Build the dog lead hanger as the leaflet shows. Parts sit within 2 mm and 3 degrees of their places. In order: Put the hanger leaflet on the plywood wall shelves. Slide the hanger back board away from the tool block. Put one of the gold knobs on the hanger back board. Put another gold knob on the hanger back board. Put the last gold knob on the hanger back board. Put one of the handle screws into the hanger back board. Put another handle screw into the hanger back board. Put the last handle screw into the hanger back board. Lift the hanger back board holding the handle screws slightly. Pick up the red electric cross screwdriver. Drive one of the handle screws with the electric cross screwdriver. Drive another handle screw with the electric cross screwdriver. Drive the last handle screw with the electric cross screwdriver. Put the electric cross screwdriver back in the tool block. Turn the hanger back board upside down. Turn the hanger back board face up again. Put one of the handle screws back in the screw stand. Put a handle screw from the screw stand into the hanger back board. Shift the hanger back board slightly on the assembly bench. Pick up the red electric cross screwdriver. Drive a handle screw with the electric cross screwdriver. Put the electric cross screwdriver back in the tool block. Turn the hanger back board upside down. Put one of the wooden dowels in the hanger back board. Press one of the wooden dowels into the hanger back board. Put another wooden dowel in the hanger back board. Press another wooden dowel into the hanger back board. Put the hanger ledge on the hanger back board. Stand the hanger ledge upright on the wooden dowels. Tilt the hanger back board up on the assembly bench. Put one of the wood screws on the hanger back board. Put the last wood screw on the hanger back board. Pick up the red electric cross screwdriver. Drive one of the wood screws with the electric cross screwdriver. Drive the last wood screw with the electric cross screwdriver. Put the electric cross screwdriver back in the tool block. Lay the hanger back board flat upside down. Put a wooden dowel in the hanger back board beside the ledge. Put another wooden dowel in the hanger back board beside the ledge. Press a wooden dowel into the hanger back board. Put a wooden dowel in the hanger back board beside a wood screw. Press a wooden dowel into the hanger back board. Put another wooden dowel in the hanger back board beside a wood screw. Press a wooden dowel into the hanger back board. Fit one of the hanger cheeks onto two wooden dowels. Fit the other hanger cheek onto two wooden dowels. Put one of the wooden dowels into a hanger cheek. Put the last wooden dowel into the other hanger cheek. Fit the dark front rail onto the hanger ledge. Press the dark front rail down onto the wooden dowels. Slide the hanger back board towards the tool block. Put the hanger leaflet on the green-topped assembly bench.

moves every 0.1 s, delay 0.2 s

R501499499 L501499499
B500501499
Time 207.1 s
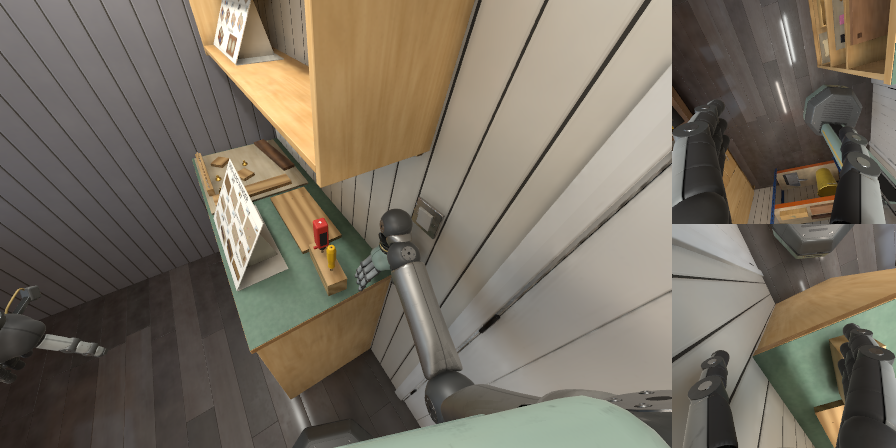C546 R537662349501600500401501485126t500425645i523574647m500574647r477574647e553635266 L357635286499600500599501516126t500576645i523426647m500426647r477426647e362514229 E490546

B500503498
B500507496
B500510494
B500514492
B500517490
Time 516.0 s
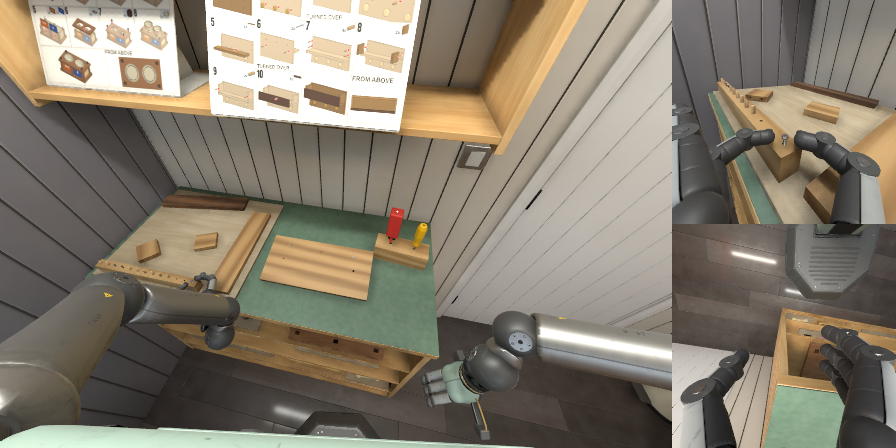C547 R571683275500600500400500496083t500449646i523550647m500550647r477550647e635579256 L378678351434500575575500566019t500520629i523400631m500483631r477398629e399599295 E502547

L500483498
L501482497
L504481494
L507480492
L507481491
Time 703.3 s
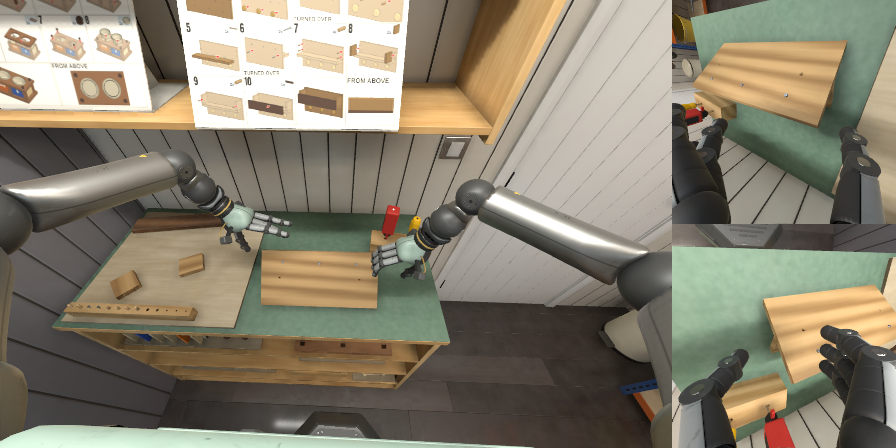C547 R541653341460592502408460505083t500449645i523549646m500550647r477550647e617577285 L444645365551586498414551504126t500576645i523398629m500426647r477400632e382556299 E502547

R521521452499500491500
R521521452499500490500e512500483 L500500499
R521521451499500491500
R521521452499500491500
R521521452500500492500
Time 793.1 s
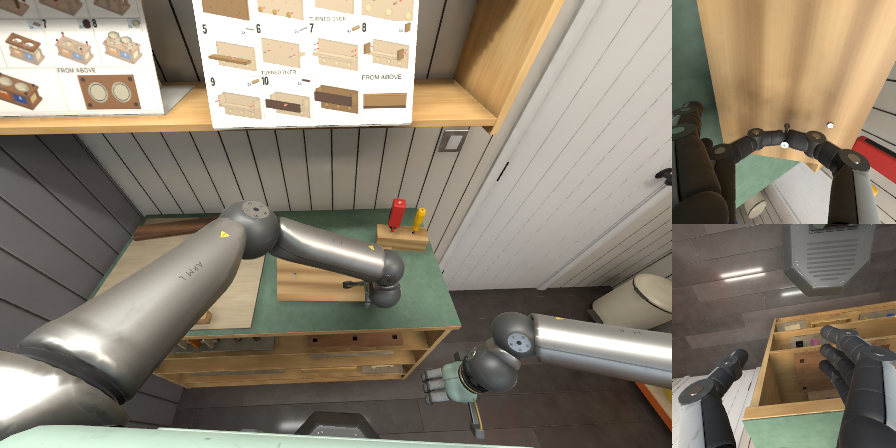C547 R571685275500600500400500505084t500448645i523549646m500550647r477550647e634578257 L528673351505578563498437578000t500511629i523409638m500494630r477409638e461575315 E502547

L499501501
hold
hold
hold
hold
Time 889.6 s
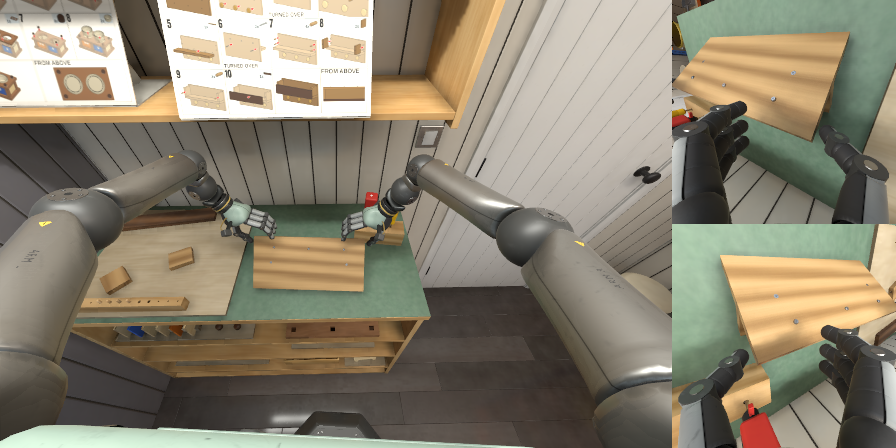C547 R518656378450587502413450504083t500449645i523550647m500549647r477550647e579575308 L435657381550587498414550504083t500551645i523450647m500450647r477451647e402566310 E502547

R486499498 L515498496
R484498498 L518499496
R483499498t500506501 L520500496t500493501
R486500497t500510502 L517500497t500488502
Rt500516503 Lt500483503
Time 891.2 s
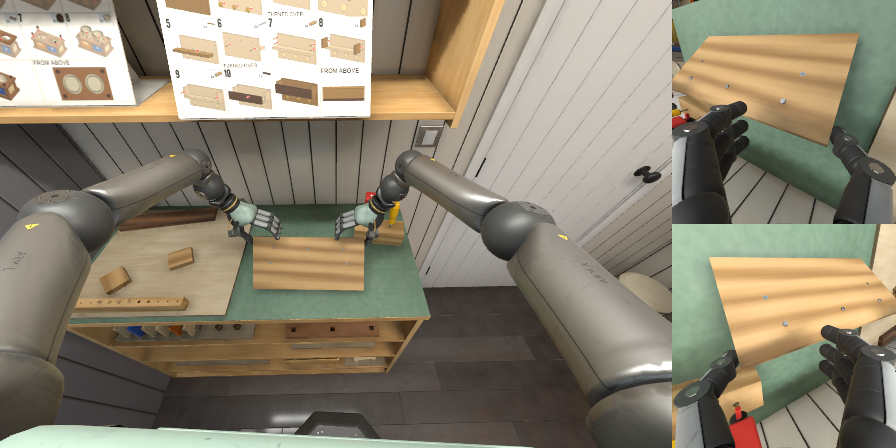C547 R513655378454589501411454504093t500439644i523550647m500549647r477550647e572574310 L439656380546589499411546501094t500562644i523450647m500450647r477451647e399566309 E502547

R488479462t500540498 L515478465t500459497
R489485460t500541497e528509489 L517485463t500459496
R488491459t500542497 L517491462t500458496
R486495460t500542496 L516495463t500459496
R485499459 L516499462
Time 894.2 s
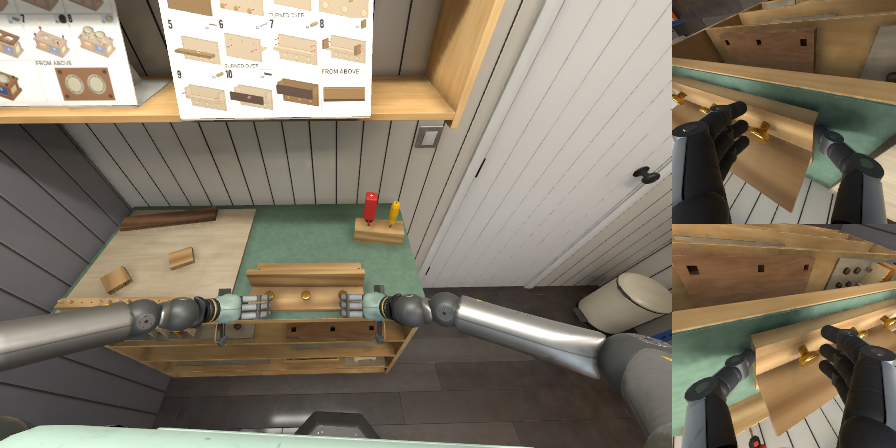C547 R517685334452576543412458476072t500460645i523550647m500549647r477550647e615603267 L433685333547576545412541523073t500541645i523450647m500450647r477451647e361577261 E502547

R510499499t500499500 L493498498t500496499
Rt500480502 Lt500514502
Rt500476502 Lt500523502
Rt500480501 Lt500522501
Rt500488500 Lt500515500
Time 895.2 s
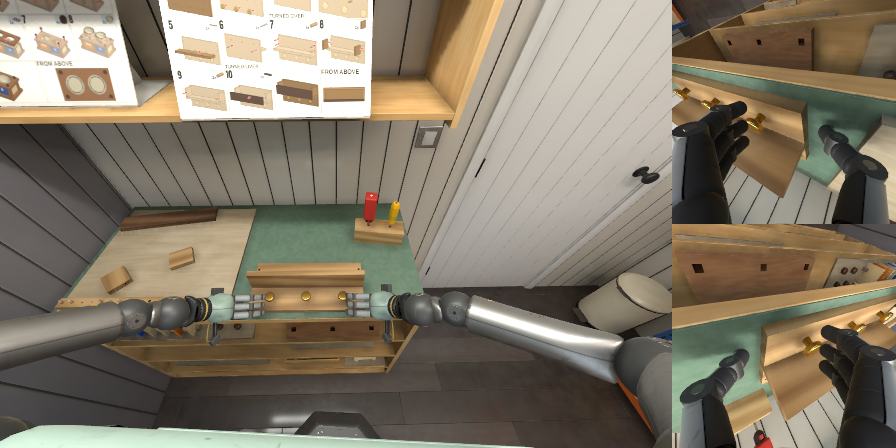C547 R521683334450575543414457475082t500449645i523550647m500549647r477550647e618601266 L429684333549575544413543524082t500550645i523450647m500450647r477451647e360576260 E502547

hold
L500491499
L500483499
L500479499
L501478499
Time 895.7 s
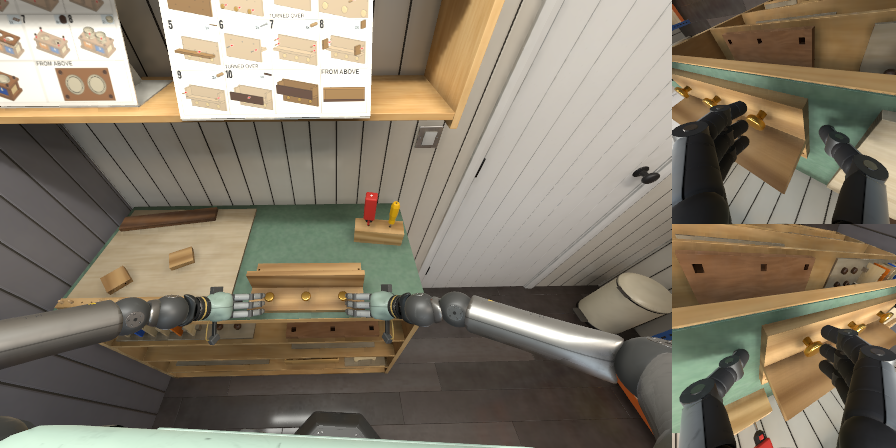C547 R521683334450575543414457475083t500449645i523550647m500549647r477550647e618601266 L429682334549575544413543524083t500551645i523450647m500450647r477451647e360575260 E502547

L501481499
L501487499
L501493499
hold
hold
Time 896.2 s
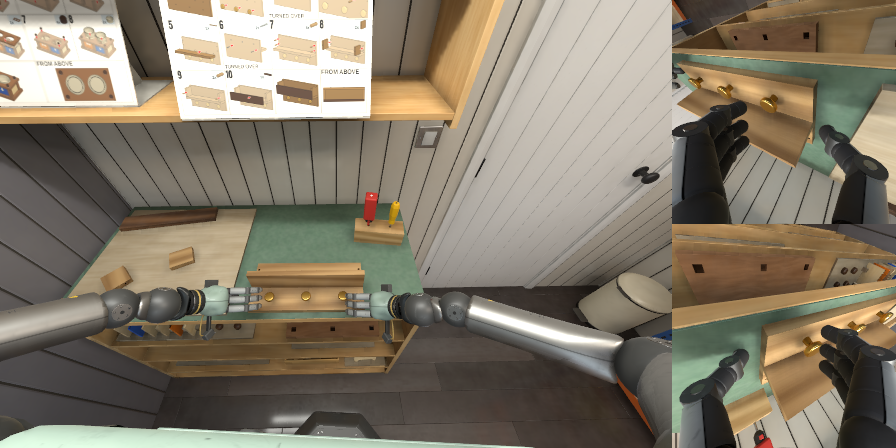C547 R521683334450575543414457475083t500449645i523550647m500549647r477550647e618601266 L429673334549575544413543524083t500551645i523450647m500450647r477451647e358570257 E502547

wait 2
Lt500501500r500499500
Lt500504501i500492500m500496501r500491500
Lt500512502i500479498m500488502r500478498
Lt500516502i500458489m500481501r500458489
Lt500519499i500459485m500481499r500461486
Lt500512499i500472487m500487498
Lt500510498i500487492r500488492
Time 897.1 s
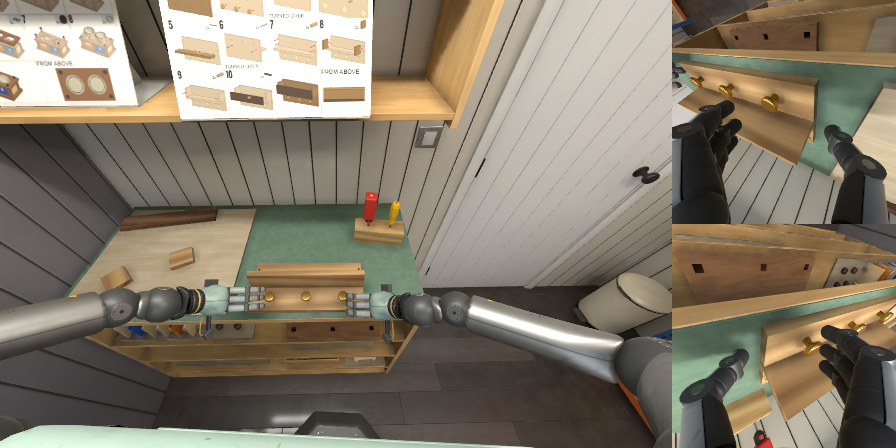C547 R521683334450575543414457475083t500449645i523550647m500549647r477550647e618601266 L429673334549575544413543524104t500561647i523429645m500439648r477428645e357569256 E502547

Li500494496r500494495
Li500496496r500495496
R501497499
R501488499 Lr500497498
R501479499 Li500496496
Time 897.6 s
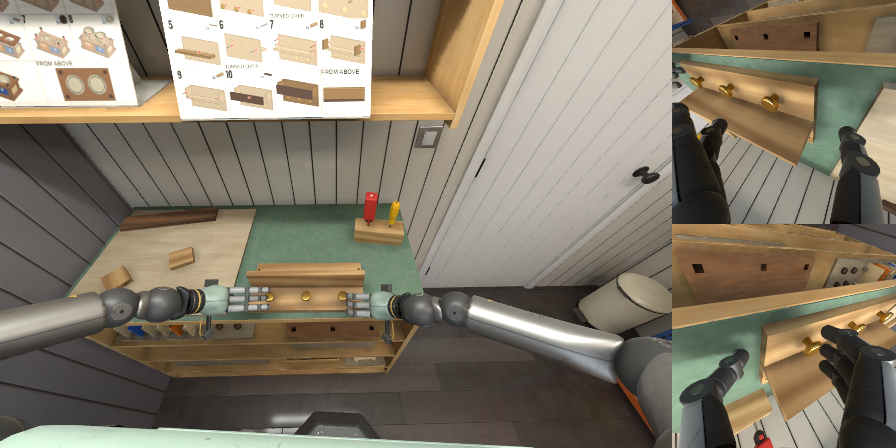C547 R521683334450575543414457475083t500449645i523550647m500549647r477550647e618601266 L429673334549575544413543524126t500576645i523398630m500426646r477401631e357569256 E502547

R503476496499500499500 Li500496496
R506478493499500498500e508486504
R511487487497500497500
R516496481496499495500
R523502474494499493500
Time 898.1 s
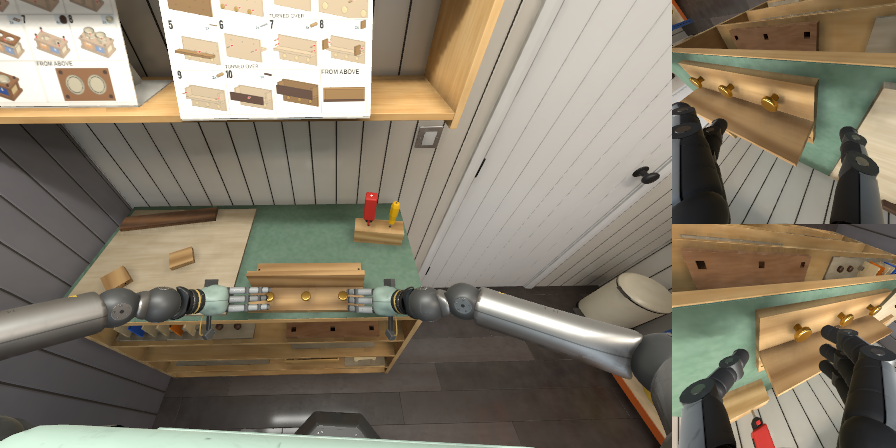C547 R522675333451576543413457475083t500449645i523550647m500549647r477550647e622596266 L429673334549575544413543524126t500576645i523401632m500426646r477397629e357569256 E502547

R528505468493500492500 Li500496496
R533507462491500490500
R535507459490500489500
R536507459490500488500 Li500496496
R536508459489500487500
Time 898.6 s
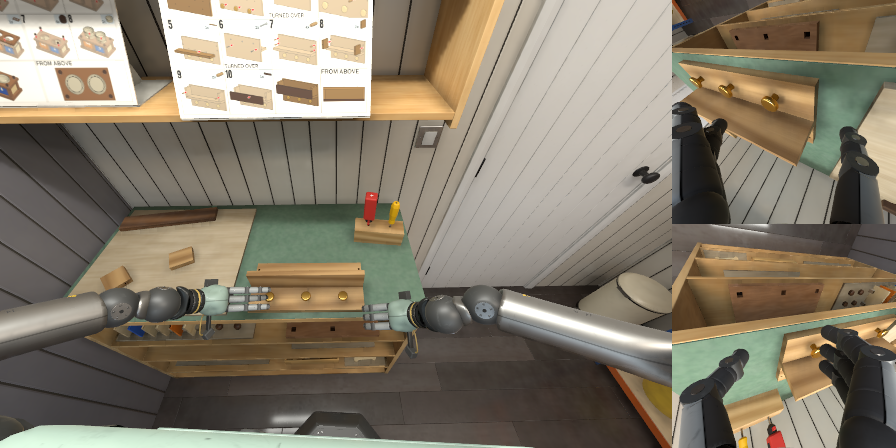C547 R535675318462586533408467479083t500449645i523550647m500549647r477550647e628590262 L429673334549575544413543524126t500576645i523402633m500426646r477398629e357569256 E502547

R536508459489500487500
R536508459490500487500 Li500496496
R536508458490500488500
R534508460491500489500
R532507463492500490500
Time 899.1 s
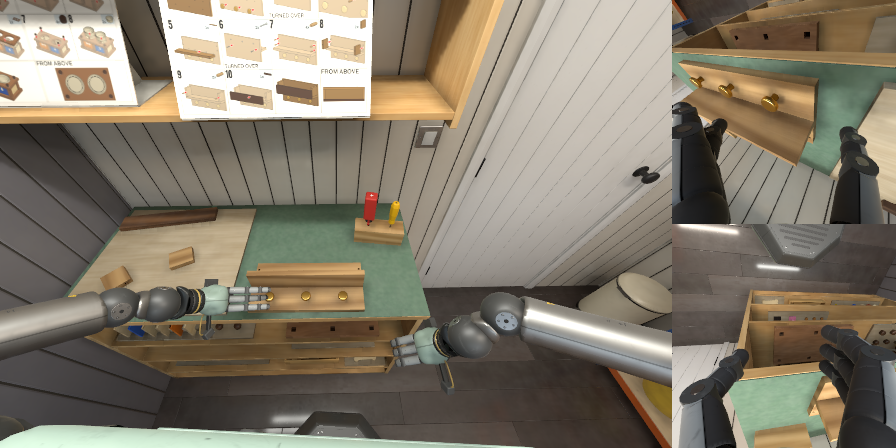C547 R553679298480597517403483484083t500449645i523550647m500549647r477550647e633584257 L429673334549575544413543524126t500576645i523402633m500426646r477398629e357569256 E502547

R526506470493500492500 Li500496496
R519504478495500495500e502495498
R513503485496500496500 Li500494494
R507501492
hold
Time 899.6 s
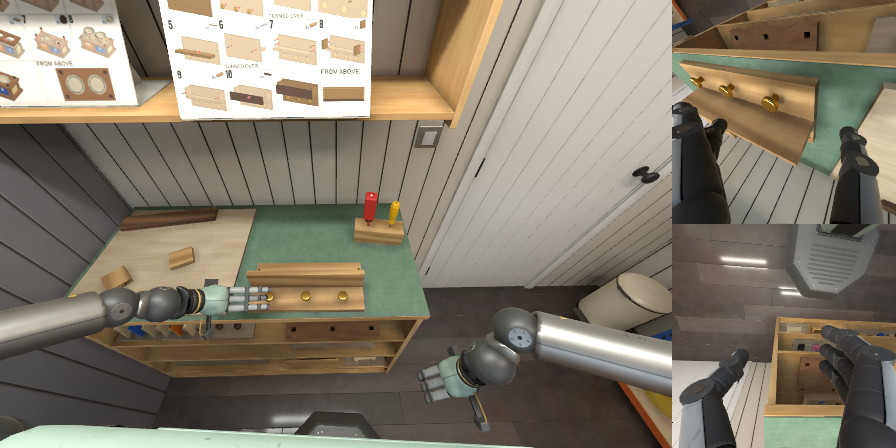C547 R570683278498600502401498485083t500449645i523550647m500549647r477550647e635582253 L429673334549575544413543524126t500576645i523402633m500426646r477398629e357569257 E502547

Li500496496
hold
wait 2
R499500500
R499501500 Li500496496
hold
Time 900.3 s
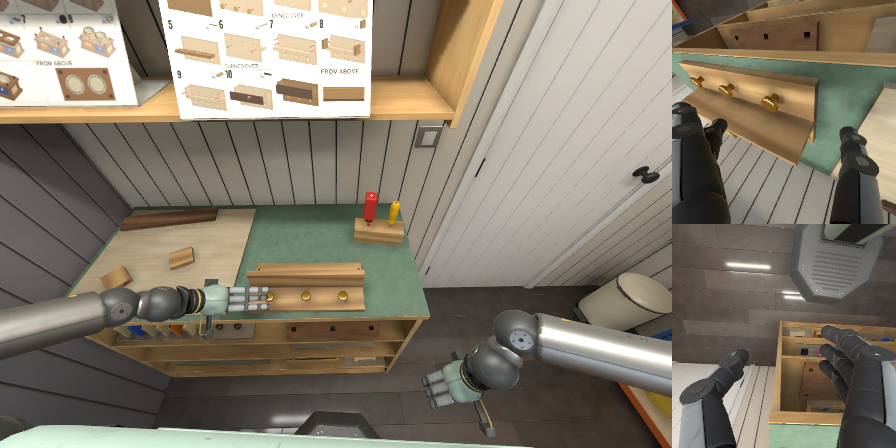C547 R572684276500600500401500485083t500449645i523550647m500549647r477550647e635581253 L429673334549575544413543524126t500576645i523402633m500426646r477398629e357569257 E502547

hold
hold
L489498500499503503500t500496500m500504500
L476497501498506506500t500492500m500507500
L463495503498508509500t500490500m500510500
L455495503497510511500t500489500m500510500
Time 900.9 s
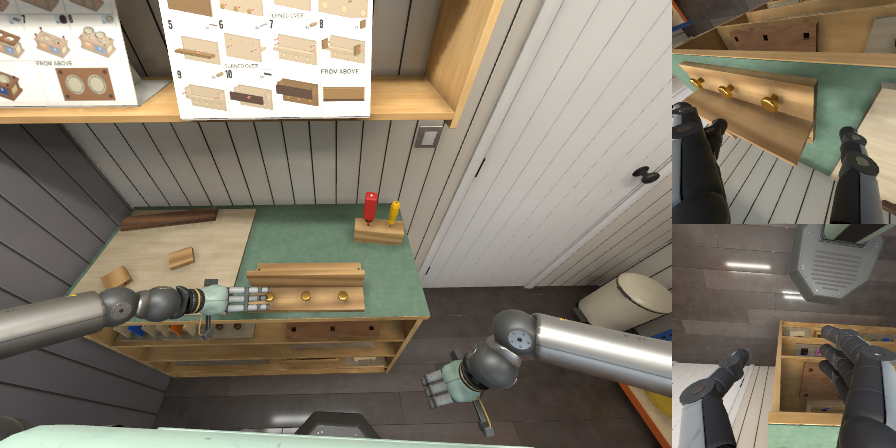C547 R571684276500600500401500485083t500449645i523550647m500549647r477550647e635582253 L429673334549575544413543525126t500576645i523402633m500426646r477398629e357569256 E502547

L450494504497511512500t500491500m500511500
L449494504497511512500t500492500m500511500e499490503
L450495503496512513500t500494499m500511500
L448494504496512513500t500494499m500511500
L448495503496512513500t500494499m500511497
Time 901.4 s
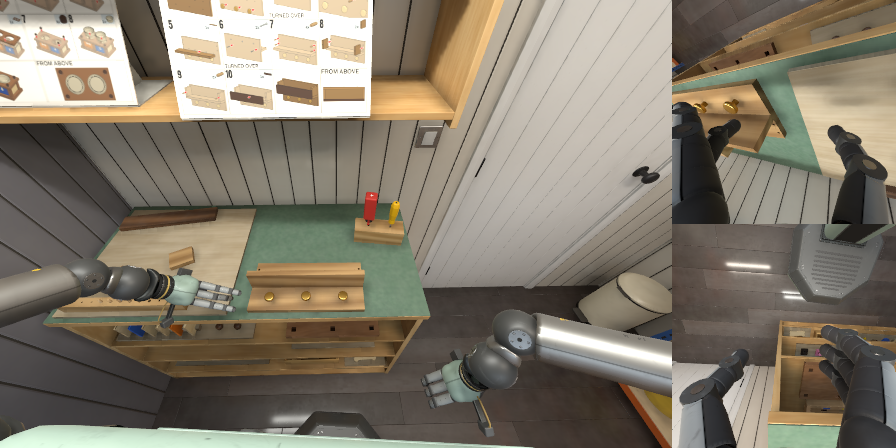C547 R571684276500600500401500485083t500449645i523550647m500549647r477550647e635582253 L404670336540586531412526540100t500561646i523402633m500443647r477398629e356563255 E502547

L450496503497512513500t500492500m500512493
L451498500496512513500t500492500m500512489
L452500496495512512500t500491499m500511487
L452502495494513511500t500491496m500510490
L452504493494513511500t500491493m500510495
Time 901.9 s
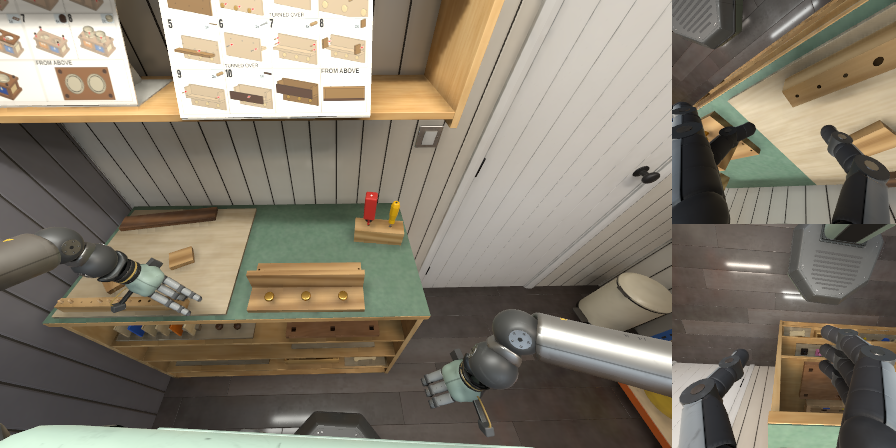C547 R571684276500600500401500485083t500449645i523550647m500549647r477550647e635582253 L375669337523596518419509558072t500552645i523402633m500462640r477398629e357562260 E502547

L453504494494513510500t500491490m500510498
L450503494493512510500t500490487m500510499
L454500497494510508500t500490490m500505500
L463500499496507506500t500491494m500505500
L475504500498505504500t500493498m500505500
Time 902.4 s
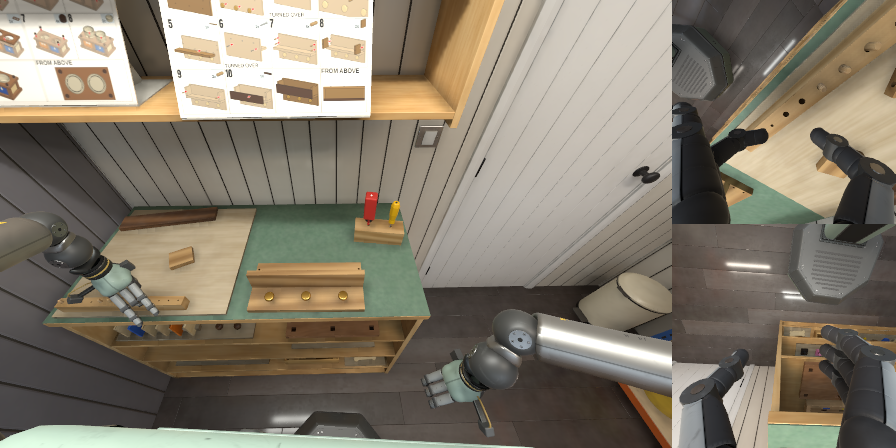C547 R571684276500600500401500485083t500449645i523550647m500549647r477550647e635582253 L351670334509599504433503574045t500539637i523402633m500476631r477398629e361564270 E502547

L488508499t500494500m500504500
L495506498t500494500
L499501499500500501500t500494500
L501499499t500495500
Lt500495500
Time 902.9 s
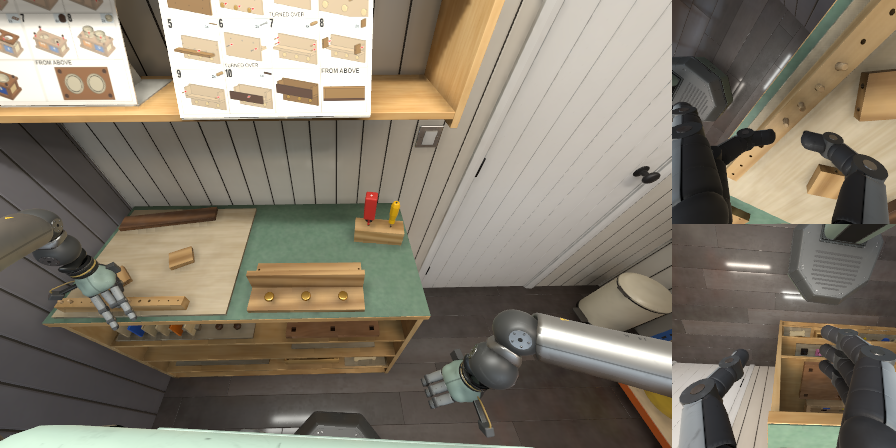C547 R571684276500600500401500485083t500449645i523550647m500549647r477550647e635581253 L336673334502600498441503580025t500526629i523402633m500484631r477398629e366567277 E502547

Lt500495500
Lt500500499m500501500
Lt500497498i500497497m500506497r500502502
Lt500499500i500496496m500500501r500499500
Lt500498500m500502499r500500501
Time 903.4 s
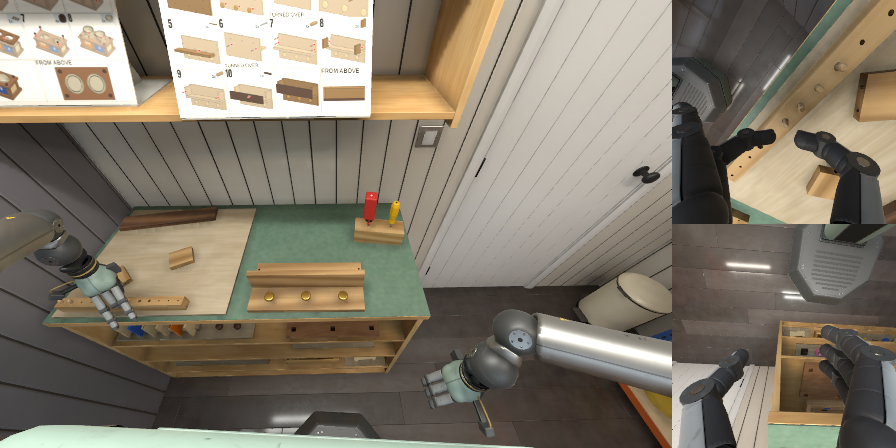C547 R571684276500600500401500485083t500449645i523550647m500549647r477550647e635581253 L336673334502600498441503580018t500520629i523402633m500484631r477398629e366567278 E502547

Lt500498501m500497501r500500499
hold
Lr500499499
hold
hold
hold
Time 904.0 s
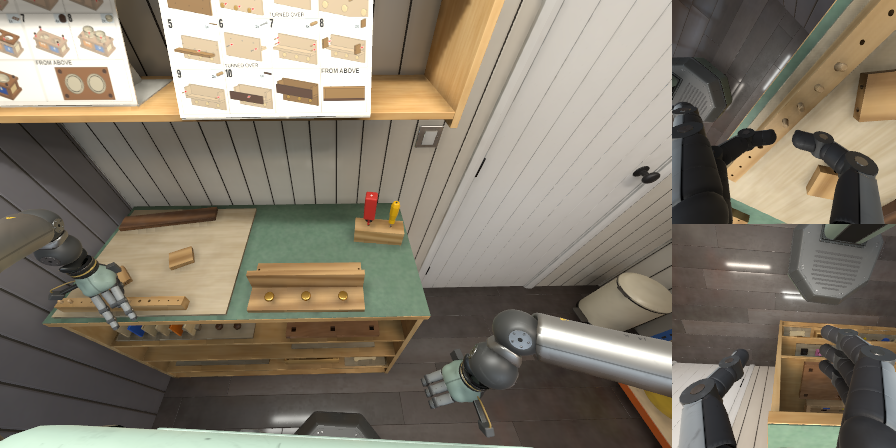C547 R571684276500600500401500485083t500449645i523550647m500549647r477550647e635582253 L336673334502600498440503580016t500518629i523403634m500484630r477398629e366567278 E502547

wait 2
L502508499
L502516498499500499500
L501516498
L501512499
L501506498
hold
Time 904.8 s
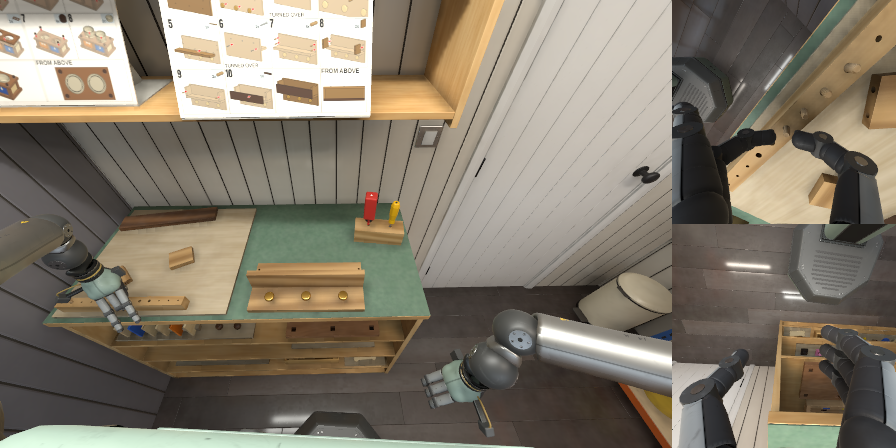C547 R571684276500600500401500485083t500449645i523550647m500549647r477550647e635582253 L336679334503600497441504580016t500518629i523403634m500484630r477397629e369571281 E502547

hold
hold
hold
hold
hold
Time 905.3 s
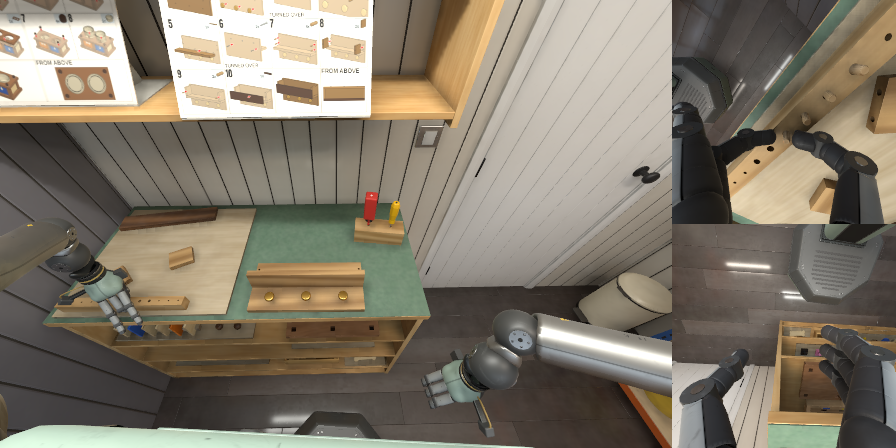C547 R571684276500600500401500485083t500449645i523550647m500549647r477550647e635582253 L336680334503600497441504580016t500518629i523403634m500484630r477398629e370572281 E502547

hold
L501499499
L501499500
hold
hold
L501498498
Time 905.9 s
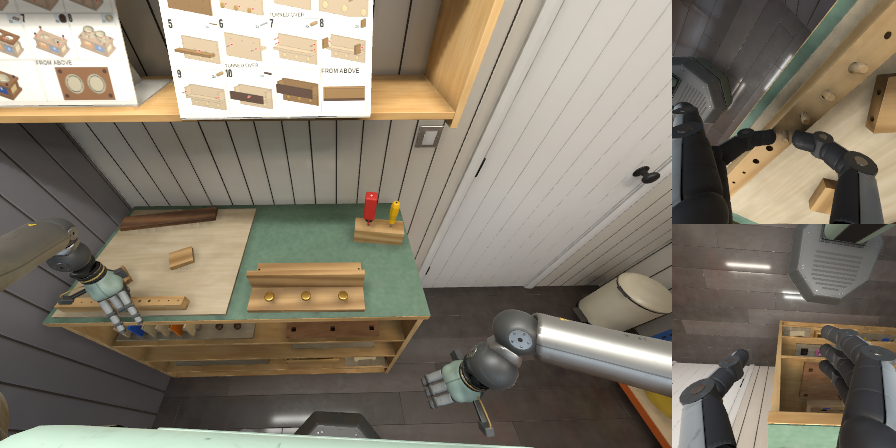C547 R571684276500600500401500485083t500449645i523550647m500549647r477550647e635582253 L336681334503600497441504580016t500518629i523403634m500484630r477398629e370572282 E502547

Lt500498500m500501500
Lt500495500m500505500
L501498498t500495500
Lt500496500m500505500
Lt500496500m500505500
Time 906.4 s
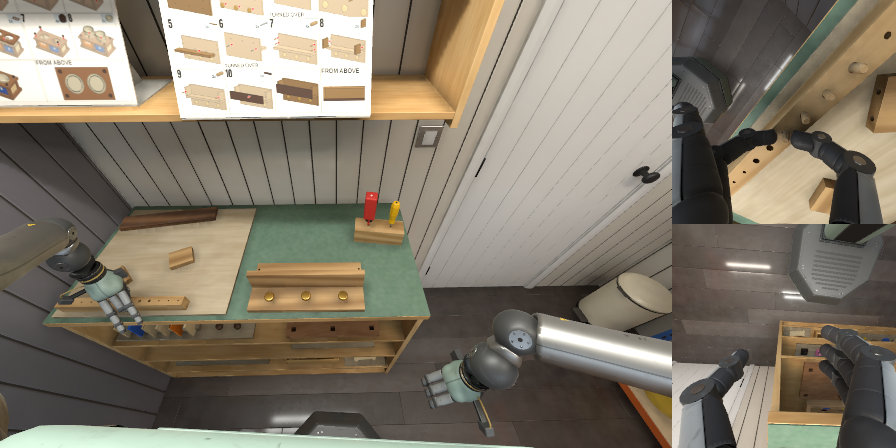C547 R571684276500600500401500485083t500449645i523550647m500549647r477550647e635581253 L336680334503600497441504580011t500515629i523403634m500486630r477398629e370572282 E502547

L501494499m500505500
L501489499t500501500m500501500
L501482498t500499498i500496497m500503497r500502502e495487495
L501478498t500498497i500500499m500504496r500506505e494484494
L501479499t500496497i500503502m500505497r500506505
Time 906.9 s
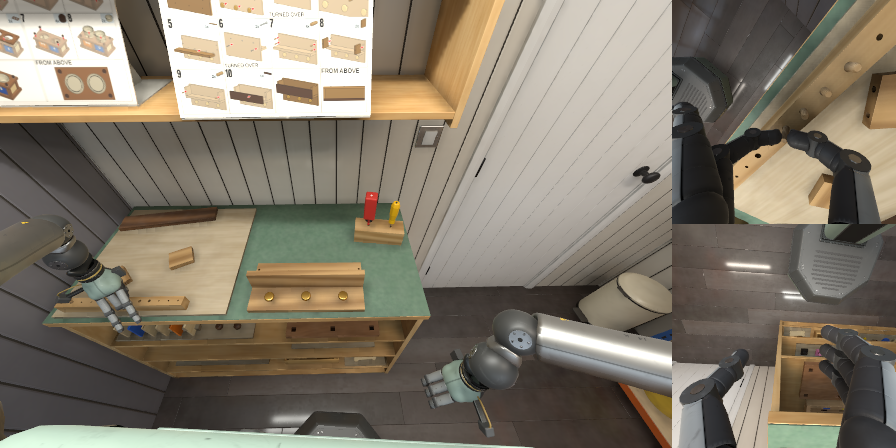C547 R571684276500600500401500485083t500449645i523550647m500549647r477550647e635581253 L336678334503600497441504580004t500512630i523403634m500490631r477398629e369571280 E502547

L501484499t500497498i500506505r500506505
L501490499t500497499i500507505m500504499r500506505
Lr500507505
Li500505503r500507505
Li500505503r500506504
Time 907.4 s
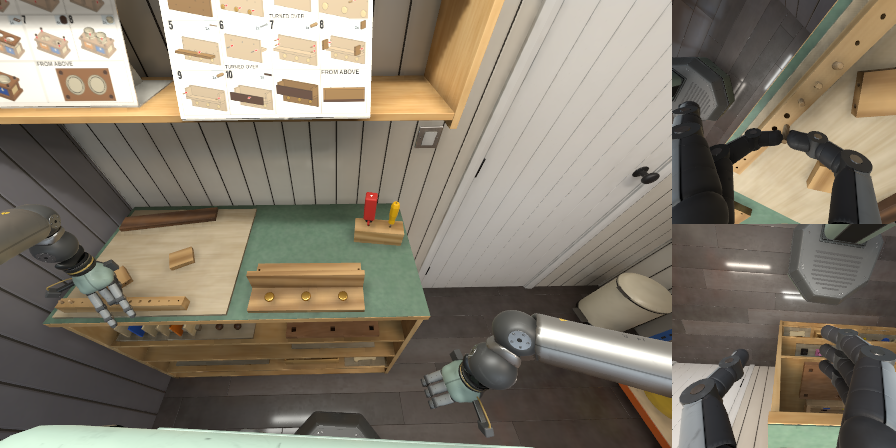C547 R571684276500600500401500485083t500449645i523550647m500549647r477550647e635582253 L336670334503600497441504580003t500512628i523408638m500491630r477406636e366565278 E502547

Li500506503m500505498r500505503 B500500498
B501501489
Li500505502r500503501 B503503472
R501500500 Lr500503501 B505505455
Lr500503501 B507506446
